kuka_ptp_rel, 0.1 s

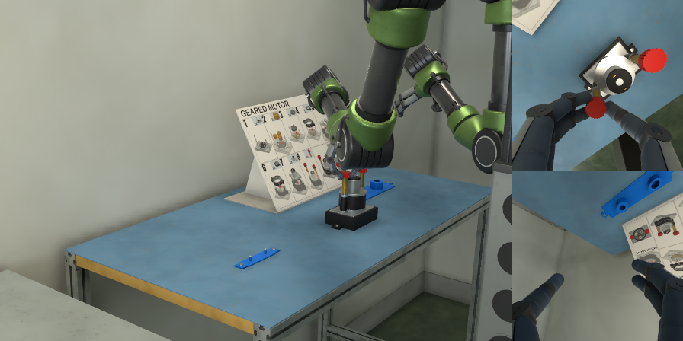R joints 25 -11 134 -51 -85 -76, 410 -499 263, 56 -47 -68, 60 80 -7, 89, tips 0 -54 145, 12 53 147, -12 53 147. L joints -40 22 86 42 -107 97, 422 -160 140, 1 0 -100, -72 -69 0, 15, tips 0 16 144, 12 -16 146, -12 -16 145. Torso joints 740. Base. Camera -541 1368 646, 61 -74 -27, -77 -64 1

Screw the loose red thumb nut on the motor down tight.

R: PTP_REL {A1 0.01, A2 -0.04, A3 0.06, A4 0.01, A5 0.01, A6 0.00}
R: GRIP(89.9)
L: PTP_REL {A1 -0.13, A2 -0.48, A3 0.82, A4 -0.23, A5 1.29, A6 2.06}
L: GRIP(14.3)
L: SET_thumb({thumb_x 0.0, thumb_y 5.1, thumb_z 1.0})
L: SET_index({index_x 0.0, index_y -4.0, index_z 1.0})
L: SET_middle({middle_x 0.0, middle_y -4.0, middle_z 1.0})
